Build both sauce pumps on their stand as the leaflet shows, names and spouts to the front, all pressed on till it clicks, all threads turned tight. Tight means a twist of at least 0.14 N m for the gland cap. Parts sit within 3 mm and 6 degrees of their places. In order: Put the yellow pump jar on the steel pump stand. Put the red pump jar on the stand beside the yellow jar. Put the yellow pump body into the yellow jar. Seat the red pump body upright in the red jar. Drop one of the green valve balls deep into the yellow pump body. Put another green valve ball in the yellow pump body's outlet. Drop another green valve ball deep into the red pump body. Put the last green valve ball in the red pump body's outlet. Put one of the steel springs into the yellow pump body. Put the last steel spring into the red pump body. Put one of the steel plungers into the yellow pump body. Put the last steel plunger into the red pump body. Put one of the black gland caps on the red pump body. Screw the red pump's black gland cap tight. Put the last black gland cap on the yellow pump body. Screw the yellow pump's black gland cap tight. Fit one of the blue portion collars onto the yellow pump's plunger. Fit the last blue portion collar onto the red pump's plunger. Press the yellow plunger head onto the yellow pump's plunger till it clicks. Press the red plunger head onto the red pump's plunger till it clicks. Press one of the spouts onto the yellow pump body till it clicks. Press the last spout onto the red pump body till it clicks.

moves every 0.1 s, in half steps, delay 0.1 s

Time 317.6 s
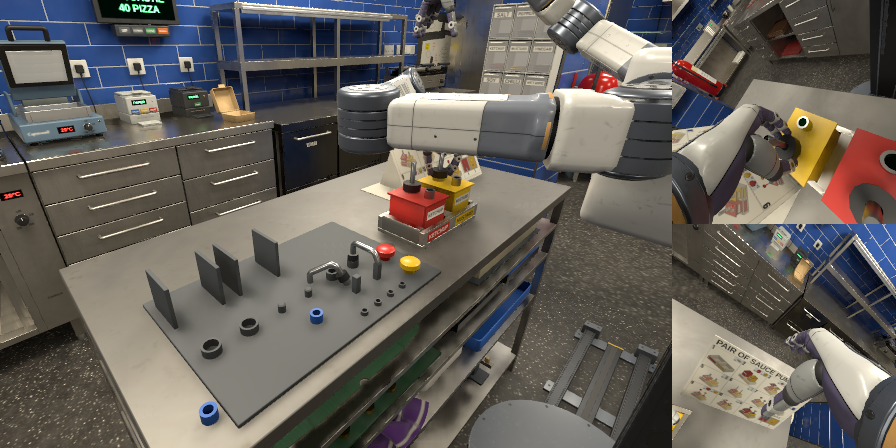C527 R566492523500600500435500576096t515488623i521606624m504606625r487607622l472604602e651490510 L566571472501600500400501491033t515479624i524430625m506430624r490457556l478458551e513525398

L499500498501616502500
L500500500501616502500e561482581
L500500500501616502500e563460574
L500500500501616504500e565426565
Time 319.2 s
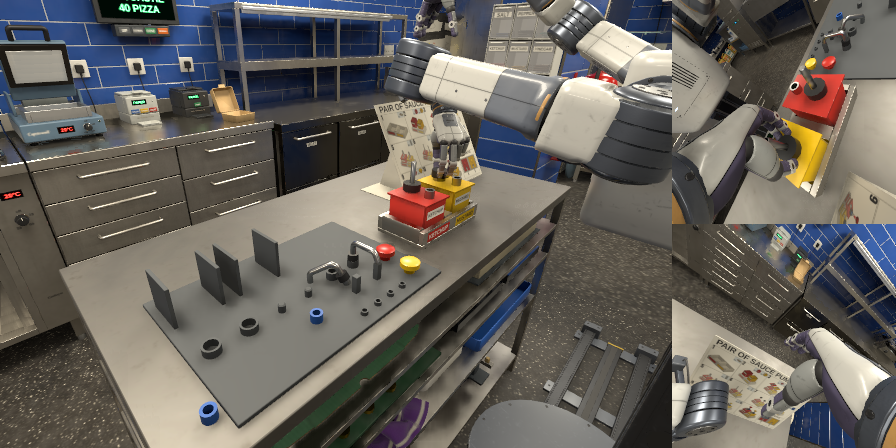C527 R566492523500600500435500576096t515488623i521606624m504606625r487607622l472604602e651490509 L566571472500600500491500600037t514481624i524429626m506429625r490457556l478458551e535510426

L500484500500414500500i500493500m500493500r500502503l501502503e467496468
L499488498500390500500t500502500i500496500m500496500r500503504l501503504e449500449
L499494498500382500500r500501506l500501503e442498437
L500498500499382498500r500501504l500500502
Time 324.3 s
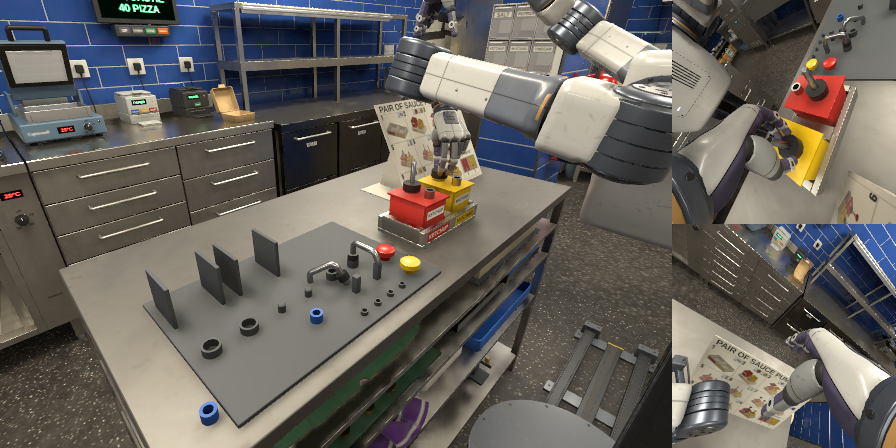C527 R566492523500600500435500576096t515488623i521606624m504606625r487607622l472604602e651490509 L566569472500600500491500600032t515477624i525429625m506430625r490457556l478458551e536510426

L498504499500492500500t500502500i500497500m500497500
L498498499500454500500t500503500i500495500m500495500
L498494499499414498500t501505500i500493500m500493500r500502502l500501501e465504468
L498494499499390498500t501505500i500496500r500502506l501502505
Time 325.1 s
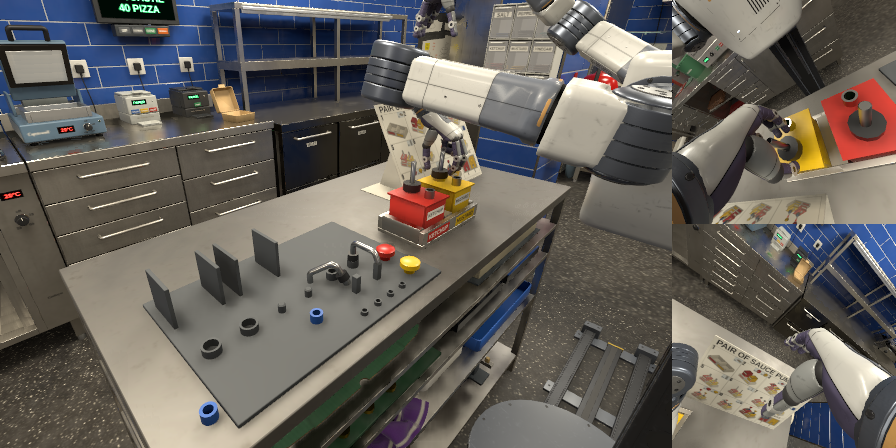C527 R566492523500600500435500576096t515488623i521606624m504606625r487607622l472604602e651490509 L565569472499600499412499548048t515485624i524423625m506422625r490459561l478460555e524510414

L500498500501380498500r500500502l501500502
L500498500501380498500r500500502e463458406
L502500499502382499500t500494500i500505500m501505500r500500504l501501503
L502504501502392499500t500488500i500511500m501511500e500418438
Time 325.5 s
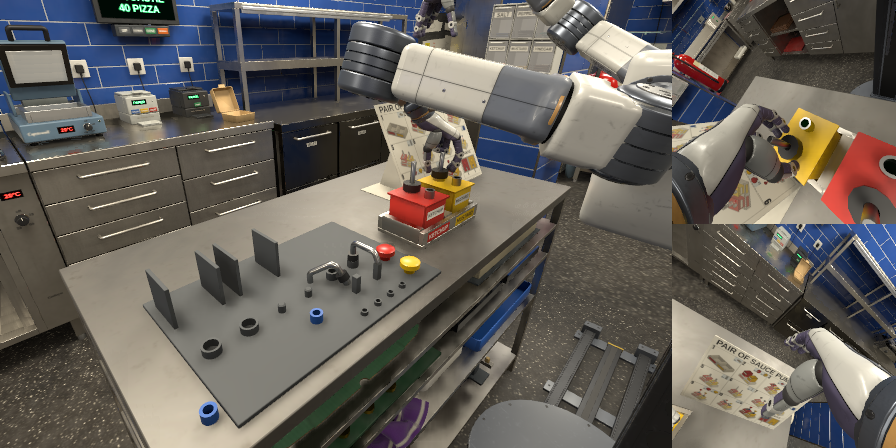C527 R566492523500600500435500576096t515488623i521606624m504606625r487607622l472604602e651490509 L565569472499600499405499468047t515484624i524423625m506422625r490459564l478460558e514505396

L504508501502400499500i500511501m500511501r500500502
L501508502502424499500t500498499i500499500m500499500
L500508500502460499500t501489497i499502499m499501498r500500498l500499498
Lt503478494i498506497m500506496r500500497l501500497
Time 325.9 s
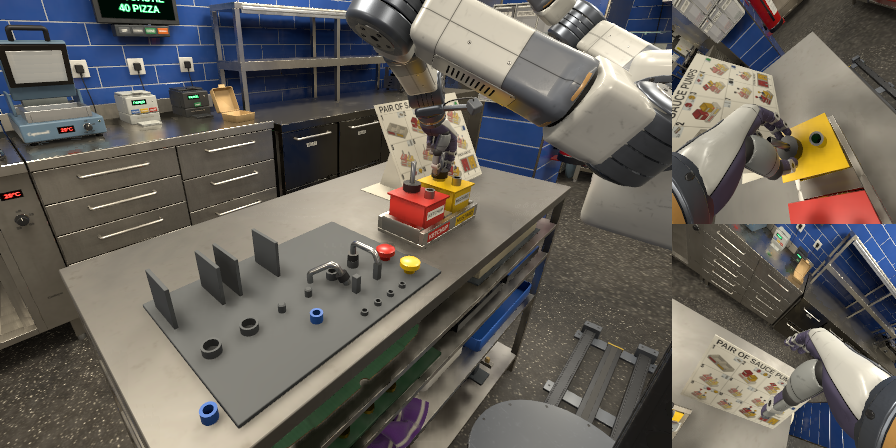C527 R566492523500600500435500576096t515488623i521606624m504606625r487607622l472604602e651490509 L566570472500600500440500420036t514479624i524428626m506428625r490460566l479461560e517487388

Lt503476494i499510498m500509497l501500497
Lt503475493i499512497m500511497r500500497l501499497
L501504502r500500497l501500497
Ll500500498
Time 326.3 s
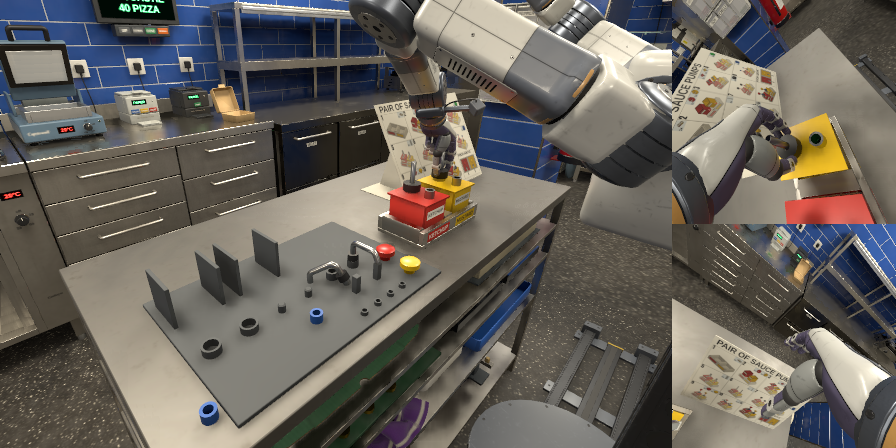C527 R566492523500600500435500576096t515488623i521606624m504606625r487607622l472604602e651490509 L566570472500600500442500419033t515477624i524429625m506428624r490460562l479460555e519485388

L501506502500506500500r500500497l500500498
L501506502500538500500e471562501
L501506502500574500500r500499497l500499498
L498506501499600498500e469616533
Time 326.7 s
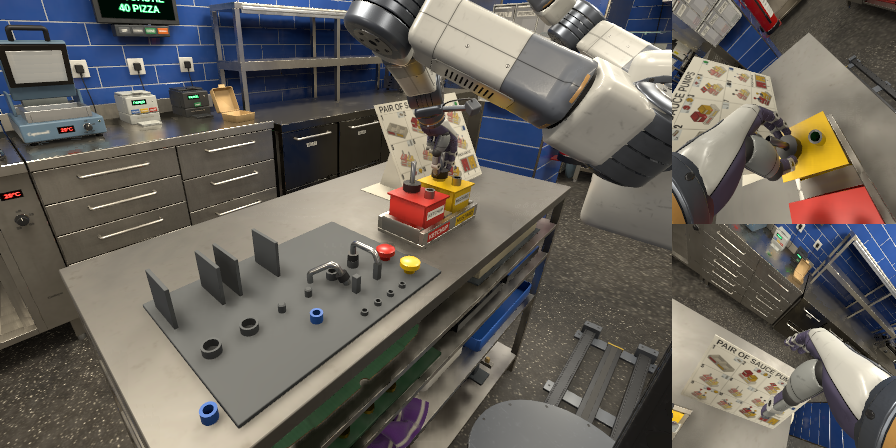C527 R566492523500600500435500576096t515488623i521606624m504606625r487607622l472604602e651490509 L566570472499600500430500428033t516477624i524429625m506429624r490460559l479460554e517488388

L500506500499612498500
L502506499499618498500r500499498l500499499e517568578
L502504499499620498500
L502504499498622499500e549534597
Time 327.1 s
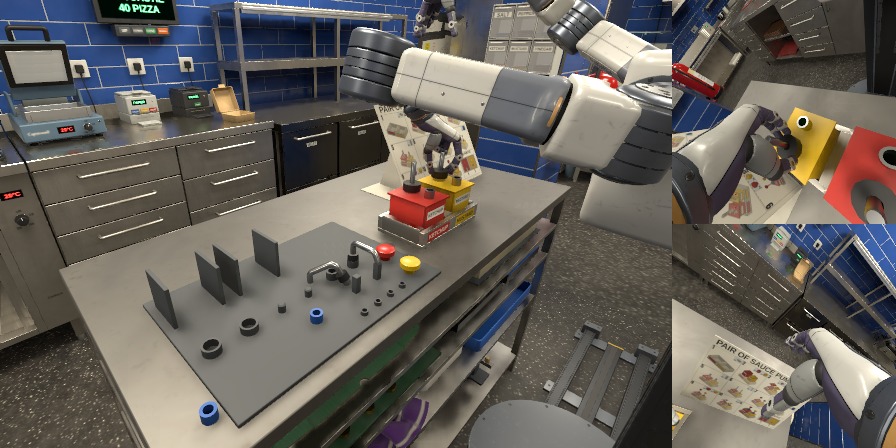C527 R566492523500600500435500576096t515488623i521606624m504606625r487607622l472604602e651490509 L565570472499600501400499496033t516476624i524429625m506428624r490458557l478459552e514507397

L502506499498620499500r500499499l500499499e558520592
L502506499498620499500
L499506498498622499500e564506578
L499506498498620499500
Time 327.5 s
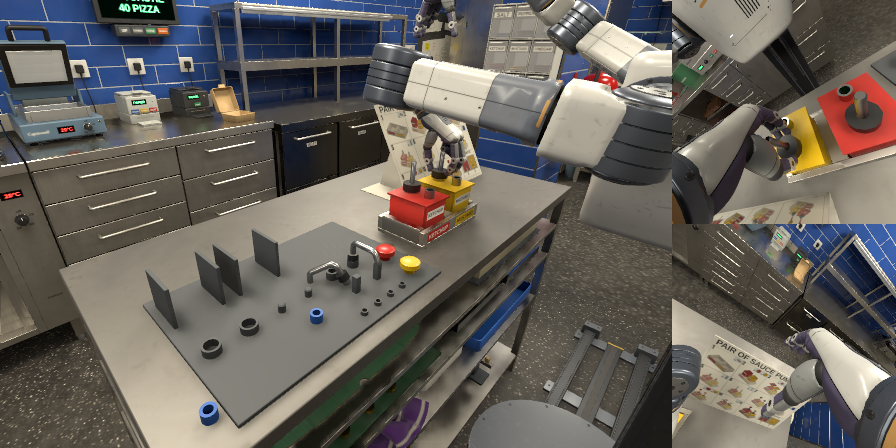C527 R566492523500600500435500576096t515488623i521606624m504606625r487607622l472604602e651490509 L565570472500600501436499577033t516476624i524429625m506428624r490457556l478458551e528512419

L499504498498620501500e553496550
L499504498498592499500
L499504498498548499500t500477493
L499504498498516499500
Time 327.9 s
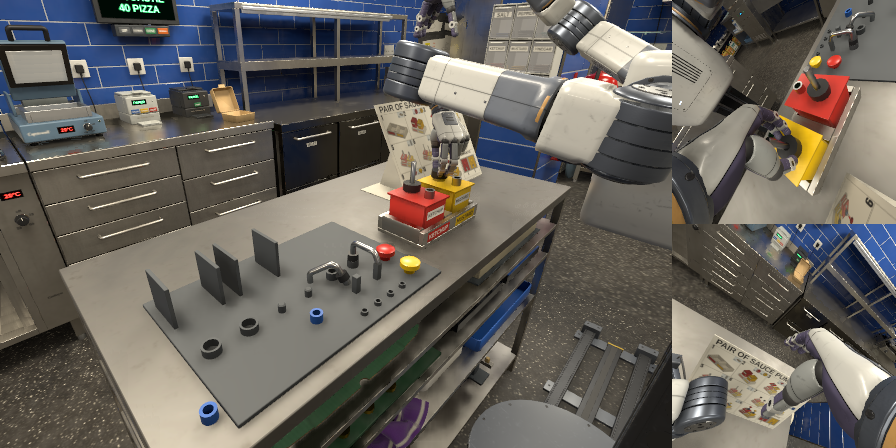C527 R566492523500600500435500576096t515488623i521606624m504606625r487607622l472604602e651490509 L565570472500600501489499599033t516476624i524429625m506428624r490457556l478458551e534511425

hold
hold
L500500500500500500500
hold
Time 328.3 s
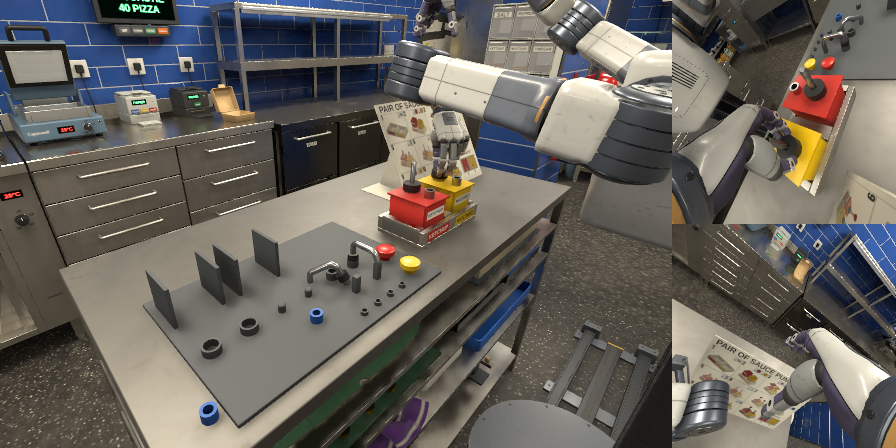C527 R566492523500600500435500576096t515488623i521606624m504606625r487607622l472604602e651490509 L565570472499600501491499600033t515476624i524429625m506428624r490457556l478458551e535511426

hold
hold
L499504498t501481495i498509498m500509497
L501504498498500499500t500493498i499503499m500503499
Lt500501500i500499500m500499500
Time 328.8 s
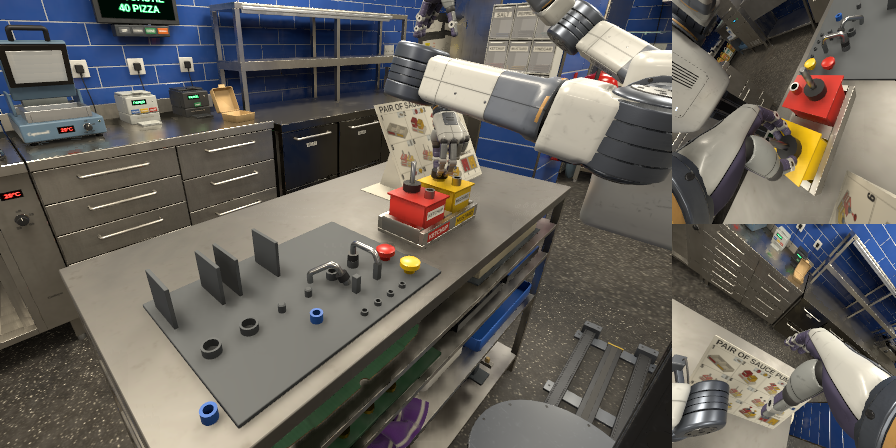C527 R566492523500600500435500576096t515488623i521606624m504606625r487607622l472604602e651490509 L565570472499600501491499600033t515477624i524429625m506428624r490457556l478458551e535511426

L499502498498492499500t500502500i500497500m500497500
L499496498500456500500t500504500i500495500m500495500
L501492498500416500500t500506500i500494500m500494500r500502503l500501501e467500469
L499492498499390498500i500497501m500497501r500502506l501502505e453498455
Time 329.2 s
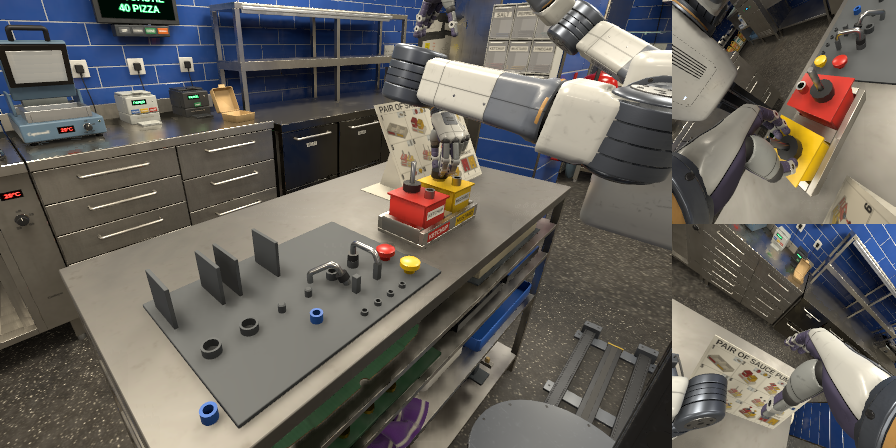C527 R566492523500600500435500576096t515488623i521606624m504606625r487607622l472604602e651490509 L566570472499600500472500596041t515481624i524425625m506424624r490458556l478458551e534512425

L499496498499384498500t500503501i500499501r500501505l500502504e442500437
L500498500499384498500t500500501r500500503l501502505
L502498499500384500500r500500502l501501504e438496415
L502498499502380499500r500500502l501500504e442480406
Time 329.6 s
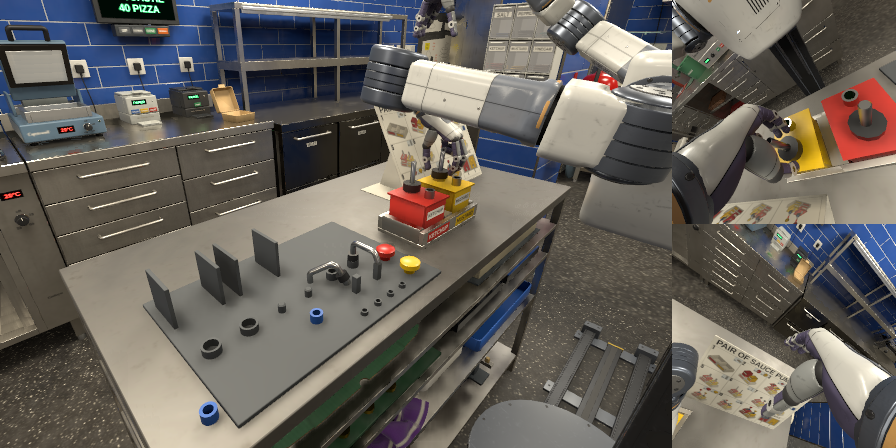C527 R566492523500600500435500576096t515488623i521606624m504606625r487607622l472604602e651490509 L565569472500600499412500548047t515485625i524423626m506422625r490459561l478461556e523512414

L502498499502380499500r500500502l500500502
L500498500501382498500i500499500r500500502l500500501e460464405
L501500502501386498500t500494500i500507500m500506500r500501503l500500501
L501504502502396499500t500497500i500502500m500501500e496428439
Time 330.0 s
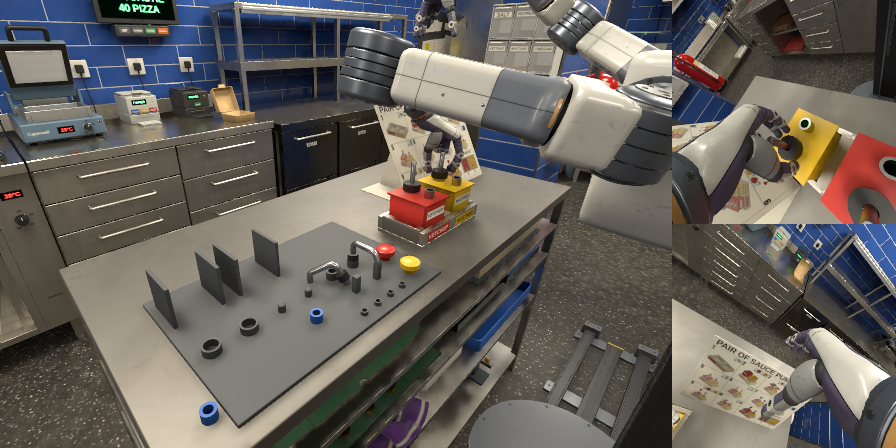C527 R566492523500600500435500576096t515488623i521606624m504606625r487607622l472604602e651490509 L565569472500600499405499468046t515484625i524423626m506423625r490459564l479461559e513507396

L502508501502406499500t501489498i499506499m500505499r499500500l500500499
L502508499502424499500t500495500i500502500m500505500r499500500l501500500e533400485
L502506499502456499500t500501500i500501500m500505500e529430499
L502504499500484500500t501497500i500502500m501500500r500500501
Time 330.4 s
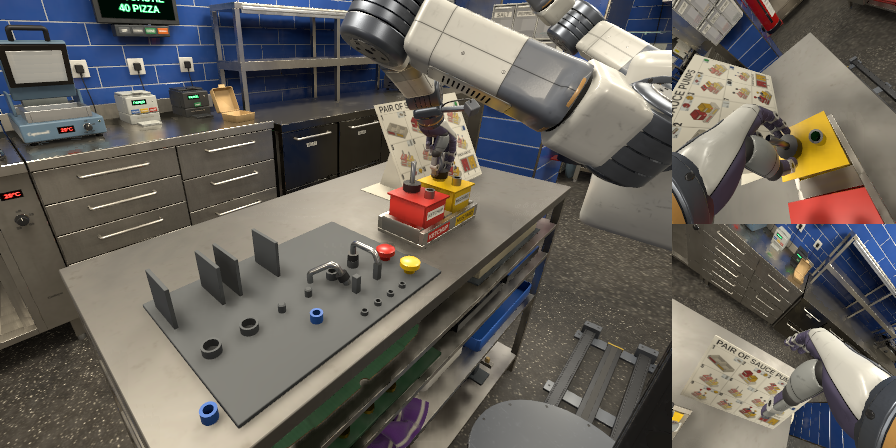C527 R566492523500600500435500576096t515488623i521606624m504606625r487607622l472604602e651490509 L566570472500600500439500421037t514479624i524427626m506428625r490460565l479461559e515491387

L500504500t503486497i499506498m500504498r500499498l500500498
Lt504475494i499511498m500508497r500500497
L500502500500500500500t504473492i499512497m499510496l501500497
Li498513497m499511496r500500497l501499497
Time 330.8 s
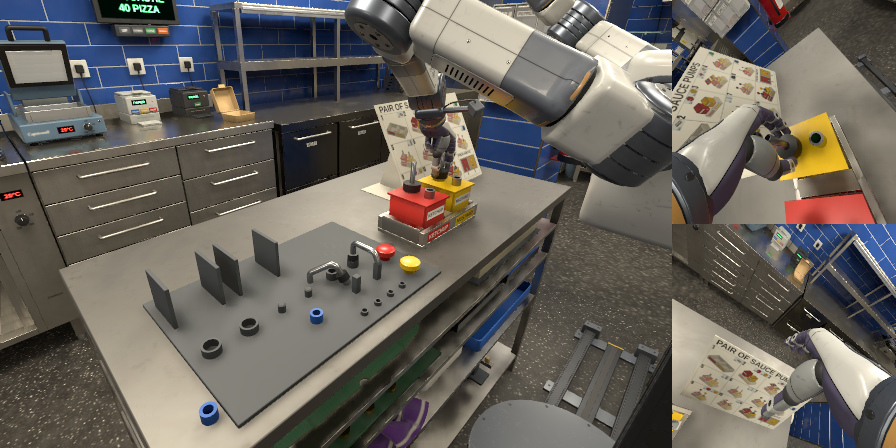C527 R566492523500600500435500576096t515488623i521606624m504606625r487607622l472604602e651490509 L566570472500600500442500419034t514478624i524428625m506428625r490460564l479461558e517487388

Lm500512497r500500497
L502502501500524500500l500500498
L502502501500558500500m500511497r500499497l500500498
L500502500500586500500e471604522
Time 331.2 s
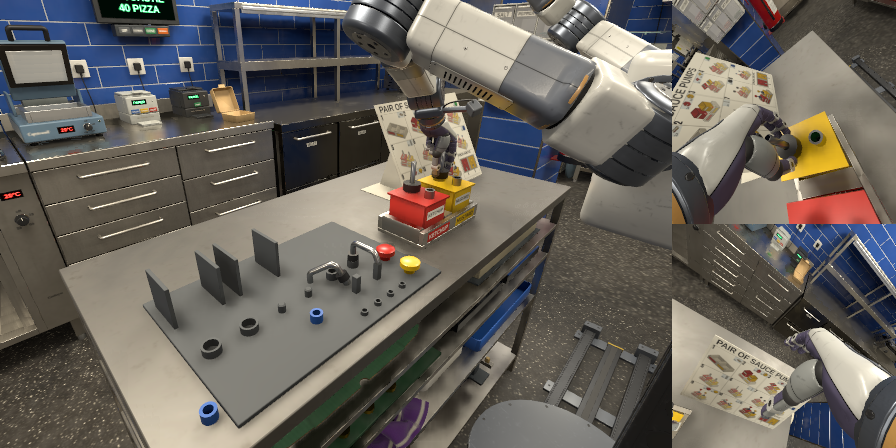C527 R566492523500600500435500576096t515488623i521606624m504606625r487607622l472604602e651490509 L566570472500600500434500425034t515478624i523429625m506429625r490460561l479460555e516489388

L499502498499604498500t503474493i499513497r500499497l500499498
L499502498499612498500e509572566
L499502498499616498500
L501502498500618500500t502475493r500499499l500499498e543530592
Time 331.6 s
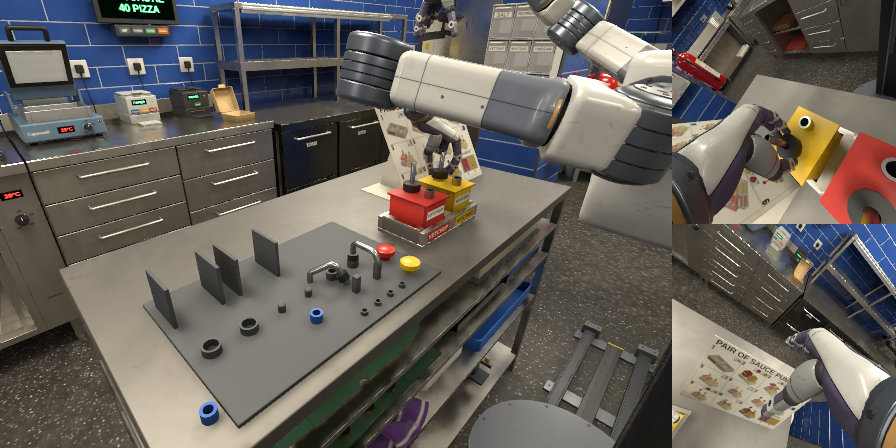C527 R566492523500600500435500576096t515488623i521606624m504606625r487607622l472604602e651490509 L566570472500600500401500486034t515477624i524428625m506429625r490459558l478459552e513508395

L499502498500620500500
L499502498498620501500e562512591
L499502498498620501500r500499499
L499502498498620501500e565496572
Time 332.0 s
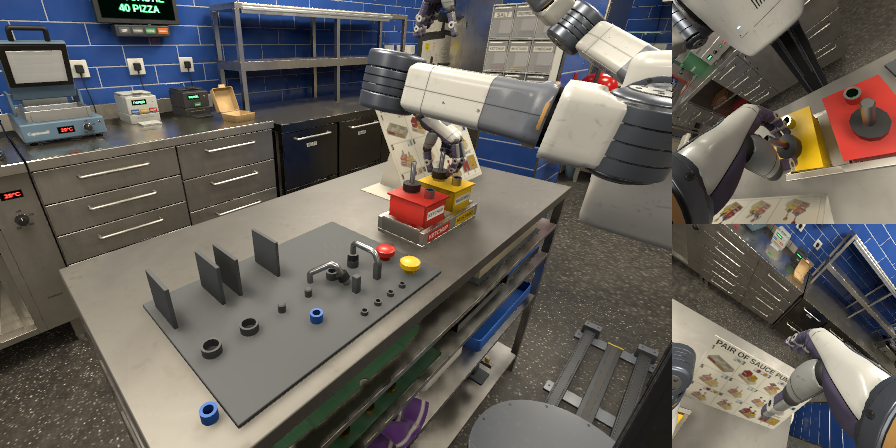C527 R566492523500600500435500576096t515488623i521606624m504606625r487607622l472604602e651490509 L566570472500600501422500562034t515478624i524428625m506429625r490458557l478458551e523513413

L497502497498620501500
L497502497499610502500e546488541
L498502499499570502500
hold
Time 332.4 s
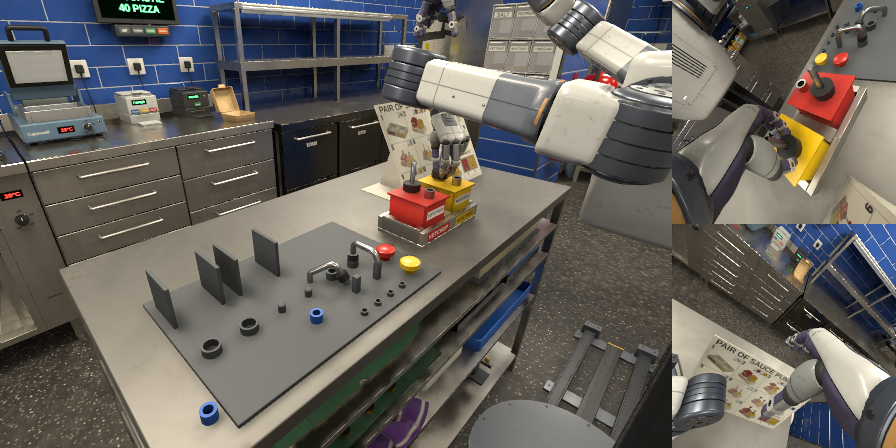C527 R566492523500600500435500576096t515488623i521606624m504606625r487607622l472604602e651490509 L566571472500600500486500599034t515478624i524429625m506429625r490458556l478458551e534512425

L495502497498506501500
hold
hold
L500500500500500500500
hold
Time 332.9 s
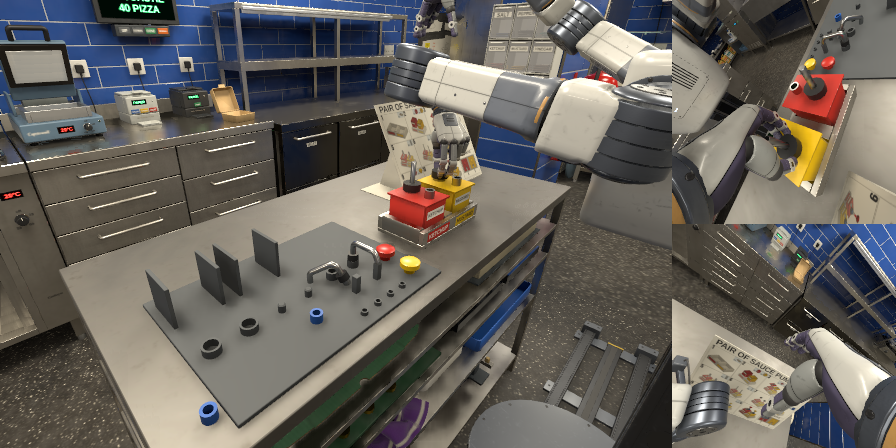C527 R566492523500600500435500576096t515488623i521606624m504606625r487607622l472604602e651490509 L566571472500600500492500600034t515478624i524429625m506429625r490458556l478458551e535512426

hold
hold
Lt501474492
L500500500
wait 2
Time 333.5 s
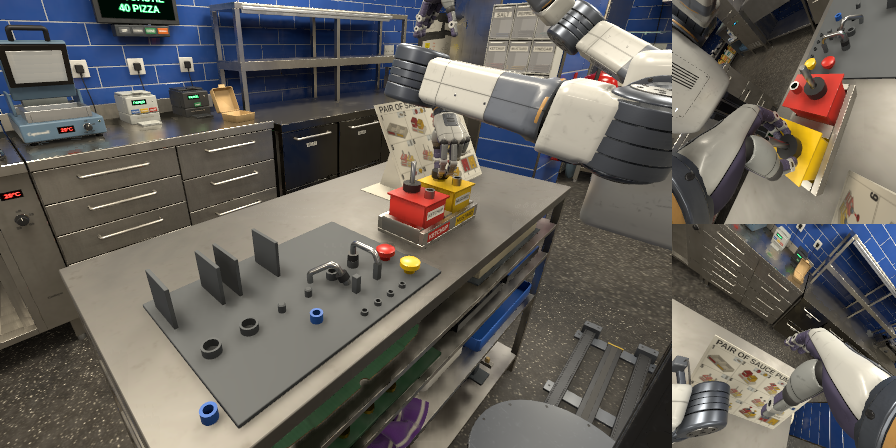C527 R566492523500600500435500576096t515488623i521606624m504606625r487607622l472604602e651490509 L566571472500600500492500600034t514478624i524429625m506429625r490458556l478458551e535512426

hold
L498500499t501483496i499508498m500507498
L497502497500498500500t500496500i500502500m500502500e499490498
L497500497t500501500i500498500m500499500e501482498
L497498497500492500500t500503500i500496500m500496500e501480498
L498494499500456500500t501505500i500493500m500493500r500500501l500500501e486492487
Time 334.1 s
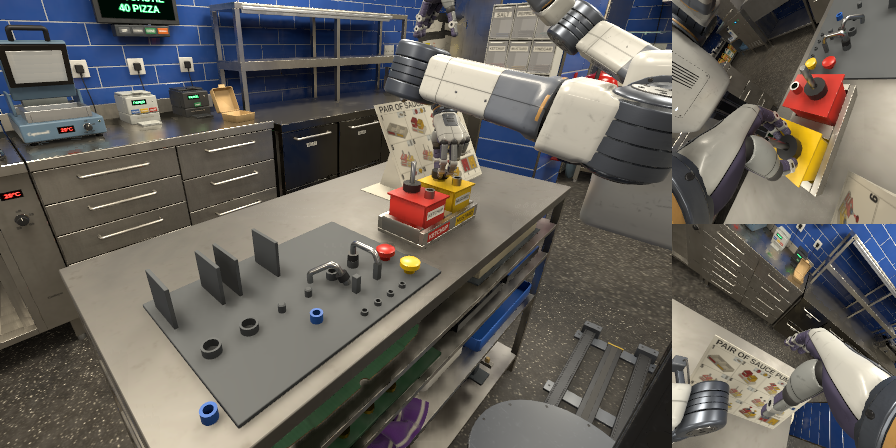C527 R566492523500600500435500576096t515488623i521606624m504606625r487607622l472604602e651490509 L566570472500600500491500600037t514480625i524428625m506428625r490458556l478458551e535510426

L498490501500414500500t501505500i500495500r500500503l500501504
L500492500500390500500t501503500m500497500r500501503l501503504
L499496498499384498500t501501500r500502507l500501504
L501498498499382498500t501499500m501500500l500500502e437500426
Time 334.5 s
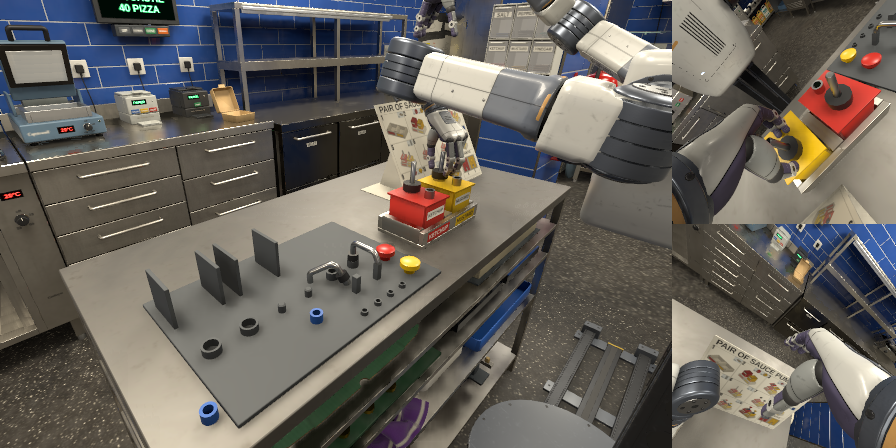C527 R566492523500600500435500576096t515488623i521606624m504606625r487607622l472604602e651490509 L565569472499600500446500584048t514485624i524422625m506422625r490458559l478460554e530510421

L502500499500382500500r500500504l500500502
L502498501502382499500r500500502e445478409
L500500500502382499500r500500502l501500502
L500498500502384499500e463460408
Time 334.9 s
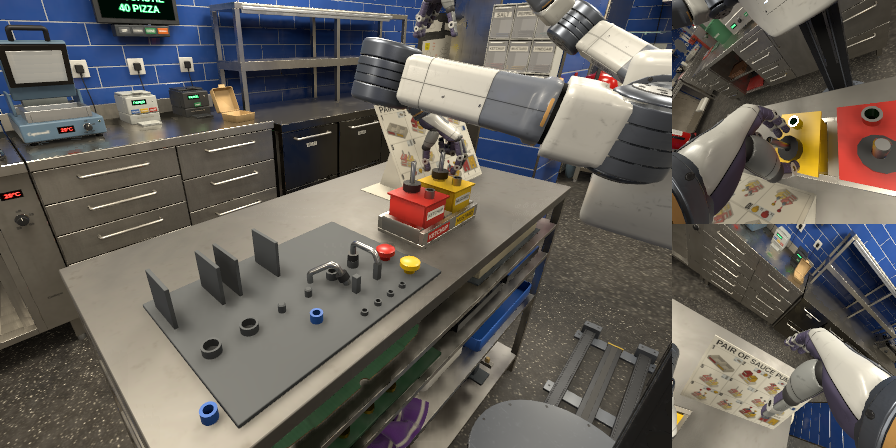C527 R566492523500600500435500576096t515488623i521606624m504606625r487607622l472604602e651490509 L566569472499600499402499518047t515484624i524422625m507422625r490459564l478460557e518509405

L500500500502386499500t500494500i500506500m500506500l501500503e481440420
L502504501502392499500t500488500i500512500m500512500l500501502
L502510501502400499500t500495500i500506500m500505500e527396468
L502510501502426499500t500495499i499501499m500501499r500500499l500500499
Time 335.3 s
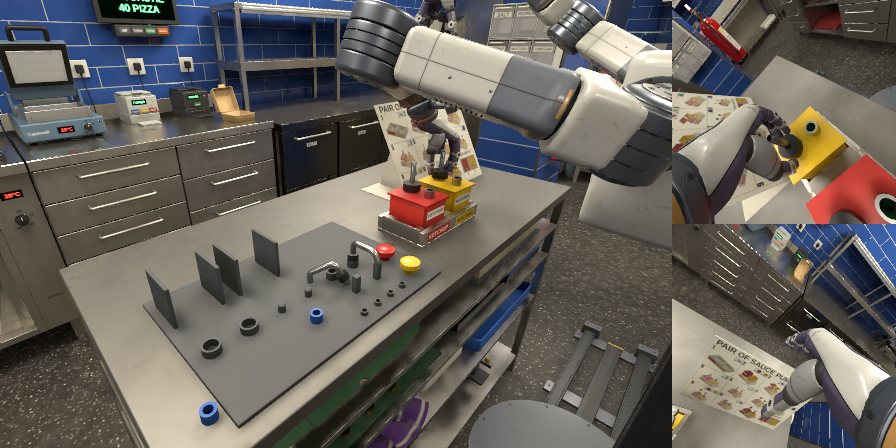C527 R566492523500600500435500576096t515488623i521606624m504606625r487607622l472604602e651490509 L565570472499600499418499443037t515479625i524427625m507427625r490460566l479461559e514498390

L500508500502462499500t502484496i499503499m499503498r500500497l501500497
Lt503475493i499509498m499509497
L498504501500498500500t503475493i499509498r500500497l501500497
Lt503475493i499512498m500512497r500500497
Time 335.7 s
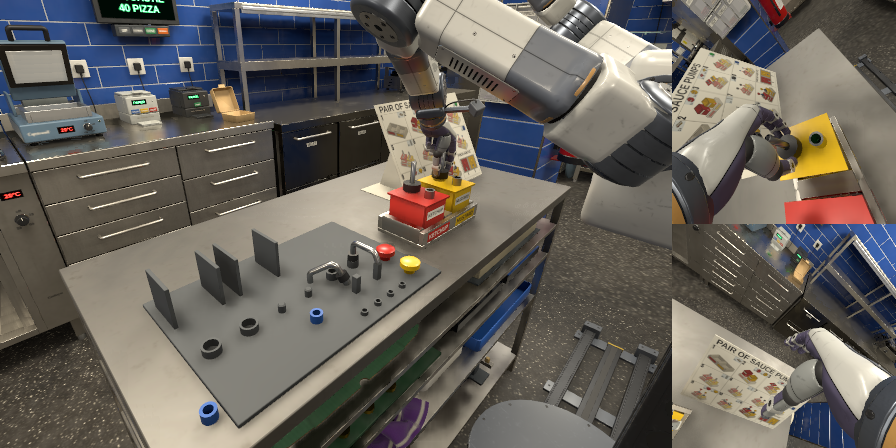C527 R566492523500600500435500576096t515488623i521606624m504606625r487607622l472604602e651490509 L566570472500600500442501418035t515478624i524428625m506428624r490460563l479461557e519484388

Ll500500498
Li498513497r500500497l500500498
L500506500498508501500t503475493i498512497m499510497l500499498
L502506499498540501500r500499497l500499498
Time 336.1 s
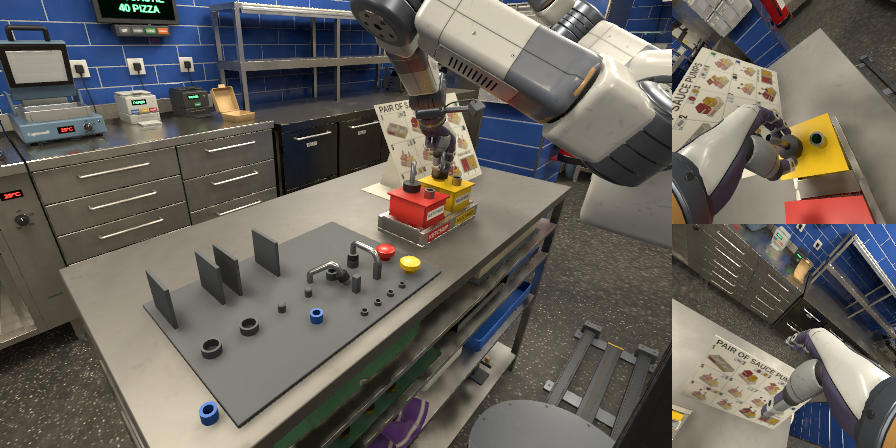C527 R566492523500600500435500576096t515488623i521606624m504606625r487607622l472604602e651490509 L566570472500600501443501418033t515478624i524429625m506429625r490460560l479461555e519484388

L502506499498574501500e459606511
L500506500500600500500r499499498l500499498
L500506500500612500500e497588559
L501506498500620500500
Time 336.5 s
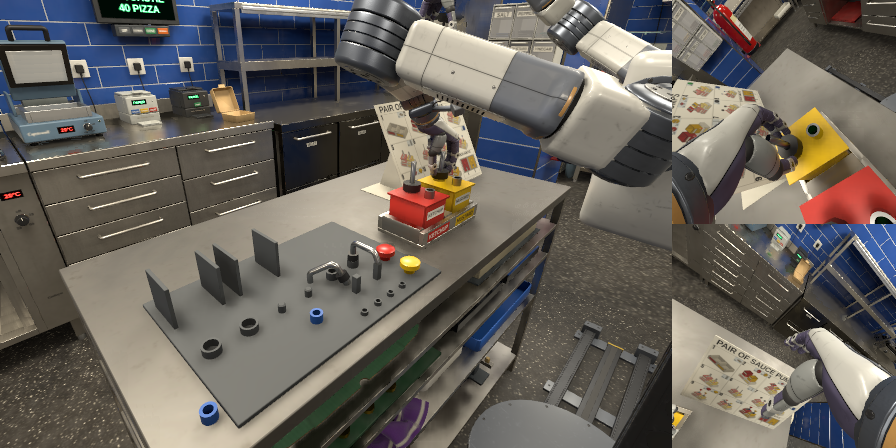C527 R566492523500600500435500576096t515488623i521606624m504606625r487607622l472604602e651490509 L566570472500600500415500448033t515477624i523428625m505430625r490459558l479460552e513500390

L501506498498622501500r500499499l500499499e537542592
L499506498498622501500
L499506498498620501500e559518596
L499506496498622501500
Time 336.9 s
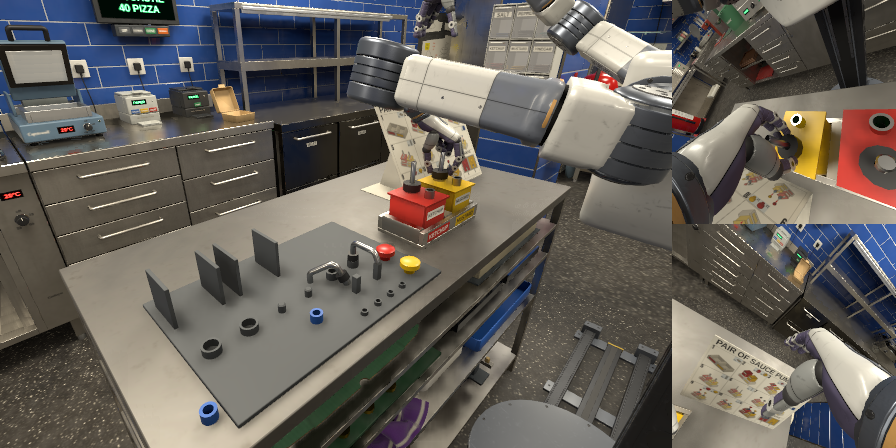C527 R566492523500600500435500576096t515488623i521606624m504606625r487607622l472604602e651490509 L566570472500600501403500525033t515477624i523428625m505430625r490458556l478458551e519510406

L499506496498622501500e564506578
L497506497498622501500
L497506497498620501500e556492553
L497504497498592501500
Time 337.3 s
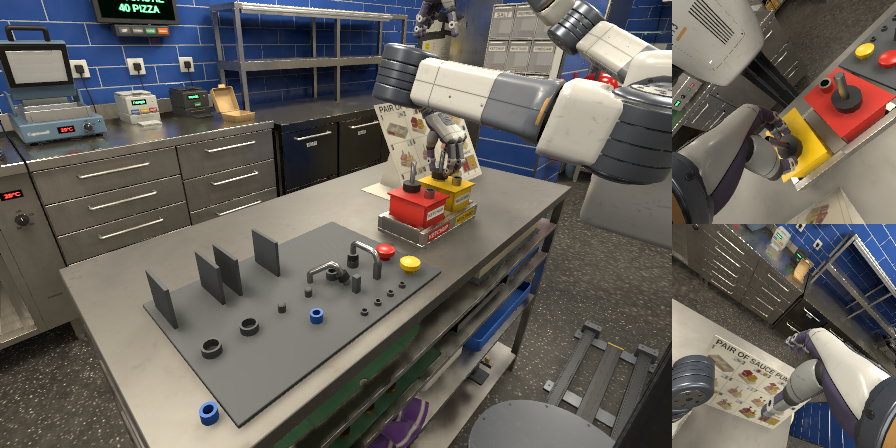C527 R566492523500600500435500576096t515488623i521606624m504606625r487607622l472604602e651490509 L566570472500600501453500588033t515477624i523428625m505430624r490458556l478458551e530512422

L497504497498550501500t501475492r500499499
hold
hold
hold
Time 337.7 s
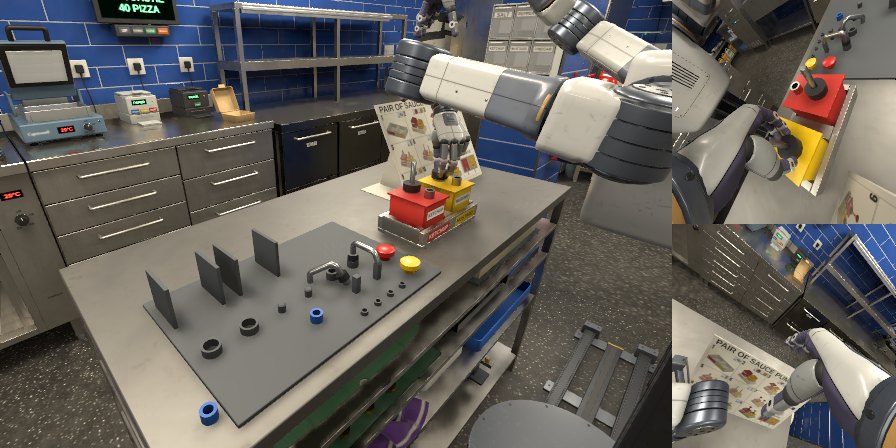C527 R566492523500600500435500576096t515488623i521606624m504606625r487607622l472604602e651490509 L566570472500600500491500600033t514477624i523429625m505430624r490457556l478458551e535510426

L500500500500500500500
hold
hold
hold
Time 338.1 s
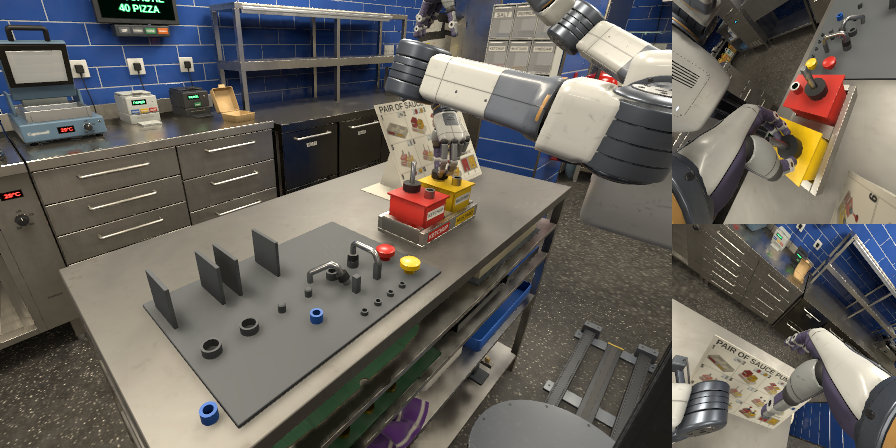C527 R566492523500600500435500576096t515488623i521606624m504606625r487607622l472604602e651490509 L566570472500600500491500600033t514477624i523429625m505430624r490457556l478458551e535510426

L500500500500500500500
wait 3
L498504499t503477494i499511498m501508498
L497506497t501490498i500505499m500504499
L497504497t500501500i500499500m500499500
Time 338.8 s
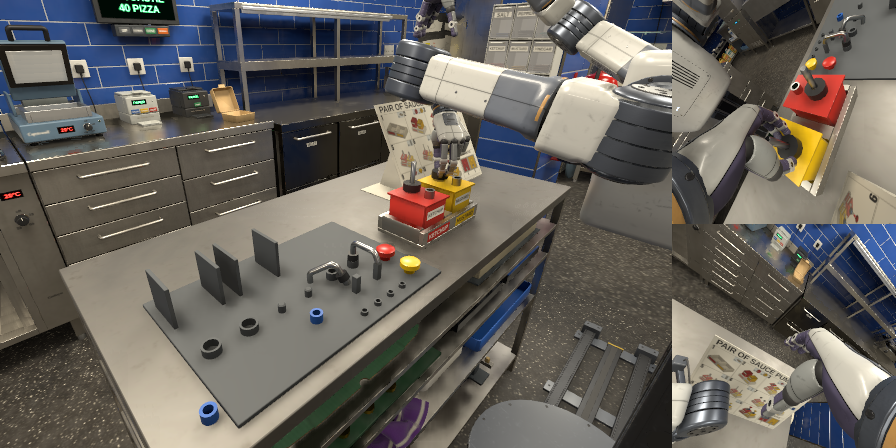C527 R566492523500600500435500576096t515488623i521606624m504606625r487607622l472604602e651490509 L566570472500600500491500600034t514478624i524429625m506430625r490457556l478458551e535511426

L498502499500492500500t500502500i500497500m499497500
L498496499500456500500t500503500i500495500m500495500
L498492499500416500500t501505500i500494500m500493500r500501502l500501501e464504466
L499492498500390500500i500497500m501496500r500502506l501502505e449502449
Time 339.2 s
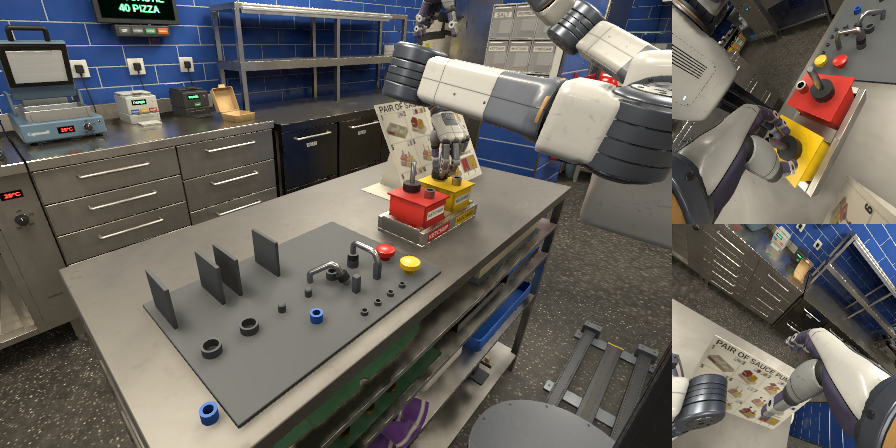C527 R566492523500600500435500576096t515488623i521606624m504606625r487607622l472604602e651490509 L565570472500600500472500596041t513482624i524425625m505426625r490457556l478458551e534511425

L500494500500384500500t501502500i500498500r500501504l500502504e444494436
L502498499501382498500r500502504l501502504
L502498501501384498500r500501505l500501505e438492415
L502500499501382498500
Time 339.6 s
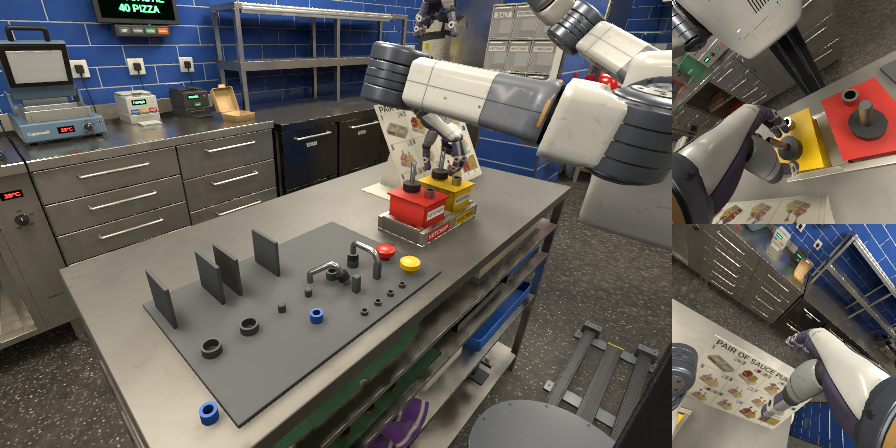C527 R566492523500600500435500576096t515488623i521606624m504606625r487607622l472604602e651490509 L566569472500600500412500547047t514485624i524422625m506423625r490460561l478461556e524511414

L500498500502382499500e453470409
L500498500502382499500r500500502
L501498502502384499500t500494500i500505500m500505500e481438422
L502504501502394499500t500488500i500511500m500511500l501500500
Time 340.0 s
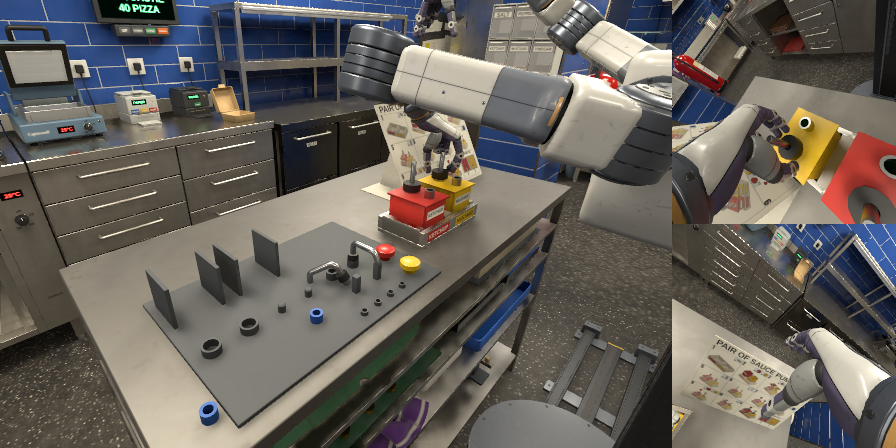C527 R566492523500600500435500576096t515488623i521606624m504606625r487607622l472604602e651490509 L566569472499600499405499468047t515484624i524422625m506423625r490460566l478461559e514506396

L502508501502406499500i500511500e520406466
L502510499502426499500t501496500i500501500m500501500r500500499e536402488
L499508498502456499500t503486497i499502499m500502498r500500497l500500498
Lt504476493i498506498m500507497
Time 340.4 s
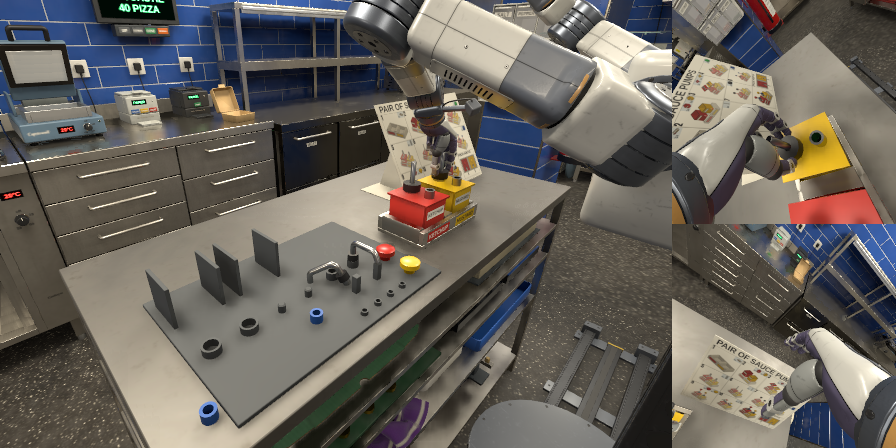C527 R566492523500600500435500576096t515488623i521606624m504606625r487607622l472604602e651490509 L566570472500600500440500420035t513479624i524429625m506428625r490460566l479461559e516489388

Li499508498m500509497r500500497l501500497
Lt504476493i499513497m500513497r500500497
Lr500500497l501499497
Lr500500497
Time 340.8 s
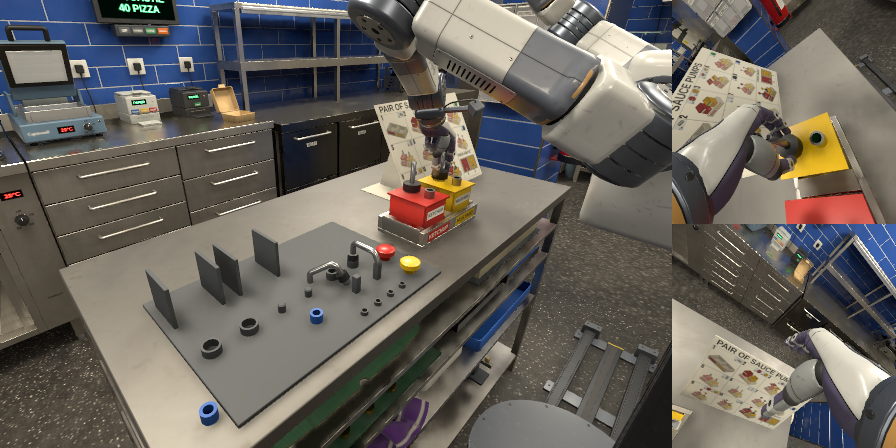C527 R566492523500600500435500576096t515488623i521606624m504606625r487607622l472604602e651490509 L566570472500600501442501418032t514476624i524428625m506429625r490460562l479461556e518485388

L502508501498504501500t504476493r500500497l500500498
L502508501498530501500l500500498
L502508499498564501500m499511496r500499498l500500498e461598508
L499508498500592500500e467614525
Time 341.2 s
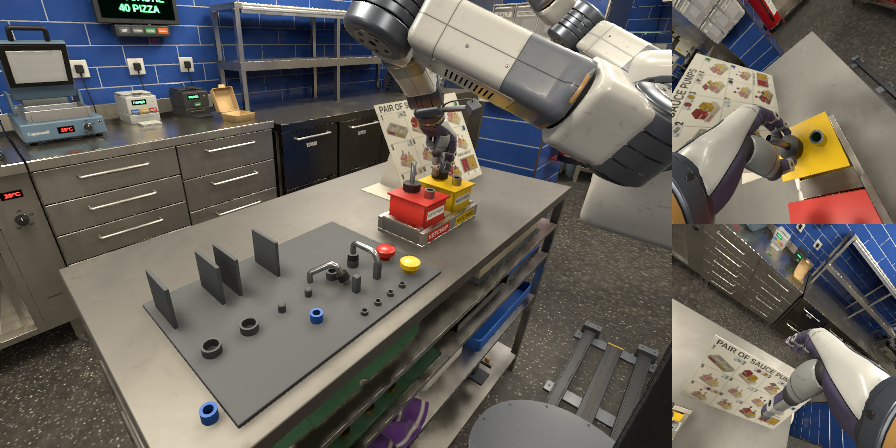C527 R566492523500600500435500576096t515488623i521606624m504606625r487607622l472604602e651490509 L566570472500600500428500431032t514477624i524429625m506430625r491460558l479460553e514494388

L501508498500608500500e491596550
L501508498500618500500r499499499l500499499e513572573
L501508498499622498500e529556587
L499508498498622499500e544538594
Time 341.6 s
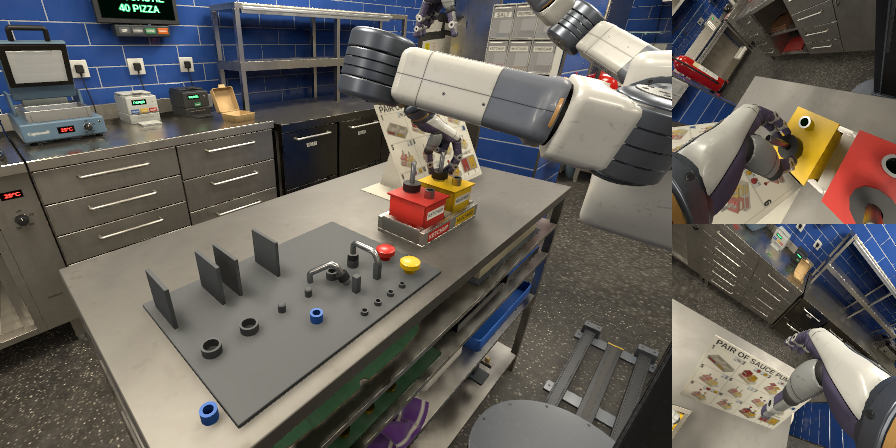C527 R566492523500600500435500576096t515488623i521606624m504606625r487607622l472604602e651490509 L566570472499600501401499489032t515476624i524429625m505430625r490459557l479460552e514507396

L499508496498620499500m501510497r500499499l500499499e554524593
L499508496498620501500e561514589
L499508496498620501500e562510579
L497508497498620501500e562502568
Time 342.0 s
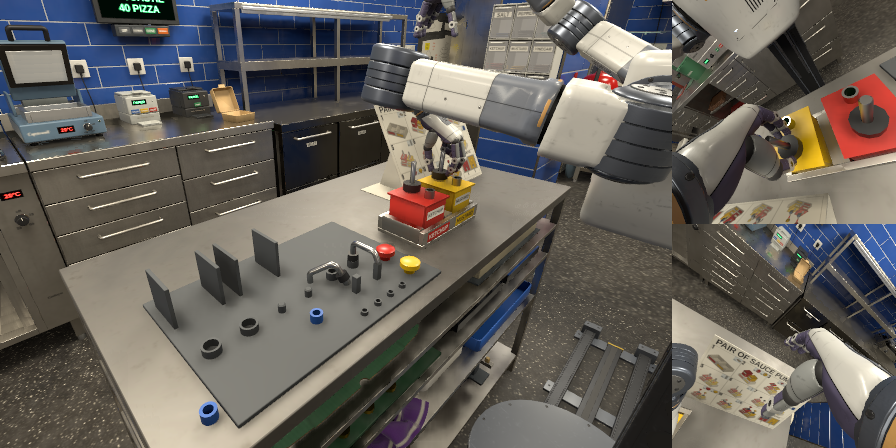C527 R566492523500600500435500576096t515488623i521606624m504606625r487607622l472604602e651490509 L566570472500600501424500565032t514476624i524429625m506430625r490458556l478459551e523512414

L497508497498620501500e556498555
L497506497498604501500e544496542
L496506499498564501500
hold
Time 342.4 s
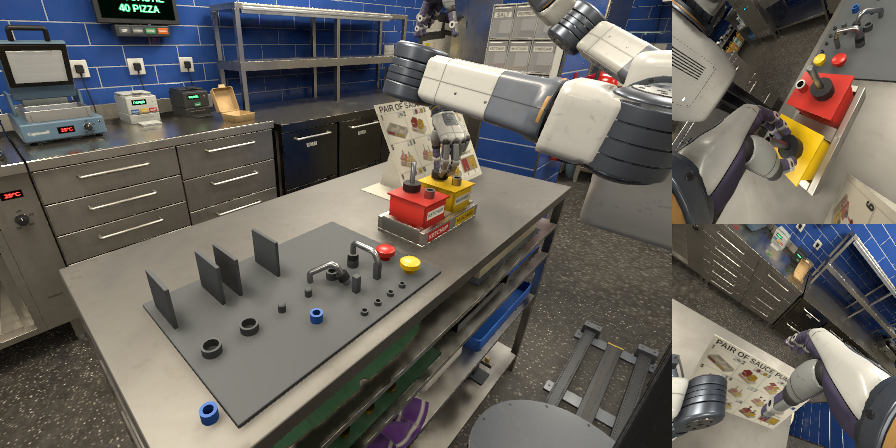C527 R566492523500600500435500576096t515488623i521606624m504606625r487607622l472604602e651490509 L566570472500600501487499599032t514477624i524429625m506430625r490458556l478459551e534511425

hold
hold
L498502501500500500500
Lt506475493r500499499
hold
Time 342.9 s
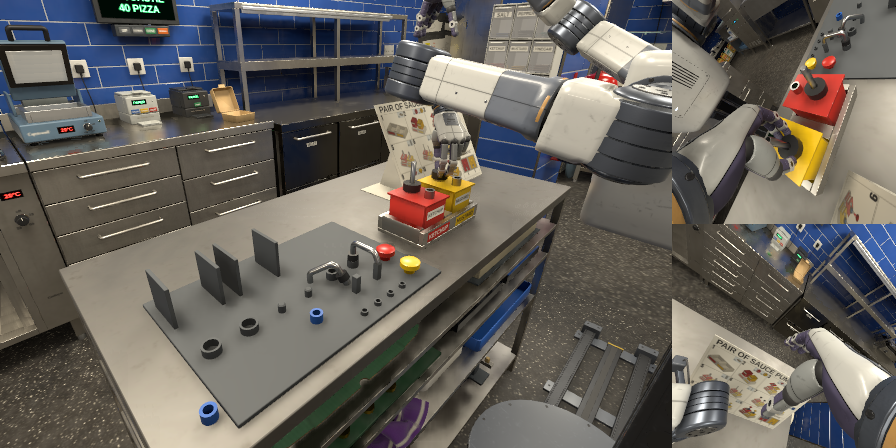C527 R566492523500600500435500576096t515488623i521606624m504606625r487607622l472604602e651490509 L566570472500600501491499600032t514476624i524429625m506430625r490458556l478459551e535511426

hold
L498500501500500500500
hold
hold
